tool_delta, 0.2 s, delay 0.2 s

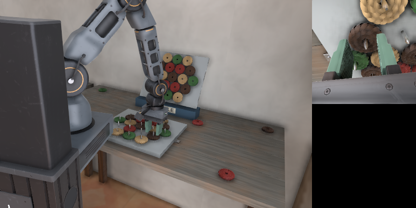R 18 466 872, 0 100 0, -90 0 44, 38. Base. Camera 524, 2 37 93, 100 -6 0

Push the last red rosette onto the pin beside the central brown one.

R518417472500500500530 B500500500
